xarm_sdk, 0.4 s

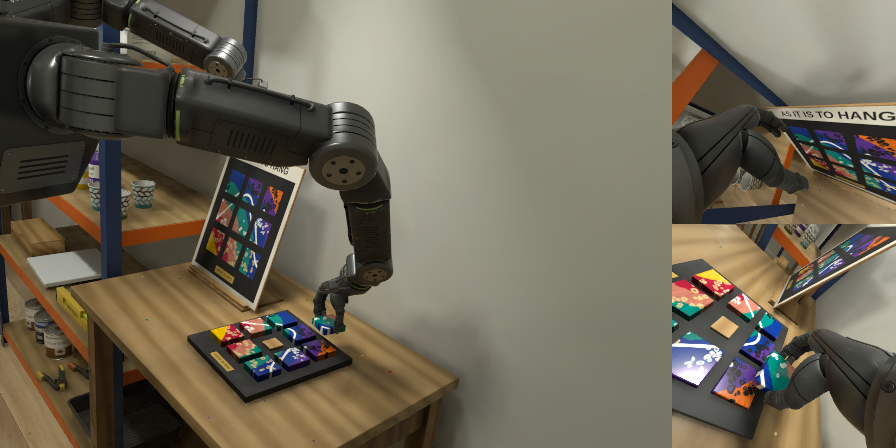R 496 -346 73, 1 0 -100, 48 88 1, 45, tips 12 11 105, 20 69 105, 5 69 105, -8 34 48, -18 34 43. L 594 -2 373, 0 0 -100, -87 -50 0, 65, tips 12 0 105, 20 -78 105, 5 -78 105, -8 -34 55, -18 -33 50. Base. Camera -392 -788 607, 85 43 -31, 48 -87 11
right.set_servo_cartesian([496.1, -346.2, 73.0, 179.7, 0.3, 151.2])
right.set_gripper_position(477)
right.move_thumb(12.3, 11.0, 104.6)
right.move_index(20.3, 68.7, 105.3)
right.move_middle(5.5, 68.9, 105.3)
right.move_ring(-8.2, 34.1, 47.7)
right.move_little(-18.1, 34.5, 43.1)
left.set_servo_cartesian([593.9, -2.1, 372.8, -179.9, -0.1, -59.9])
left.set_gripper_position(689)
left.move_thumb(12.5, -0.3, 104.6)
left.move_index(19.7, -78.2, 105.3)
left.move_middle(5.5, -78.3, 105.5)
left.move_ring(-8.3, -33.8, 55.1)
left.move_little(-18.2, -33.3, 49.6)
base.move(0.0, 0.0, 0.0)

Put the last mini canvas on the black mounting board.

right.set_servo_cartesian([464.8, -311.5, 71.1, 179.8, -0.1, 192.8])
right.set_gripper_position(323)
right.move_thumb(14.3, 26.0, 102.6)
right.move_index(19.7, 60.4, 104.5)
right.move_middle(5.1, 61.3, 104.1)
right.move_ring(-8.2, 34.2, 47.5)
right.move_little(-18.1, 35.5, 43.1)
left.set_servo_cartesian([594.0, -1.9, 372.7, -179.9, -0.1, -59.9])
left.move_thumb(12.5, -0.2, 104.6)
left.move_index(19.7, -78.4, 105.3)
left.move_middle(5.5, -78.4, 105.5)
left.move_ring(-8.4, -33.8, 54.4)
left.move_little(-18.1, -33.3, 49.7)
base.move(-0.1, 0.0, 0.0)
